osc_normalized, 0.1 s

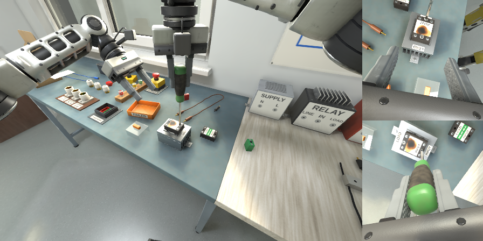R 445 47 244, 0 0 -100, 26 -97 0, 29. L 488 167 183, -23 -63 -74, -94 34 0, 64. Base. Head 6 42. Camera 123 9 398, 74 8 -67, 11 -99 0

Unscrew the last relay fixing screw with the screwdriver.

[-0.004, 0.001, 0.025, 0.002, -0.011, -0.054, 0.66, 0.000, 0.000, 0.000, 0.000, 0.000, 0.000, -0.16, 0.000, 0.000, 0.000, 0.000, 0.000]
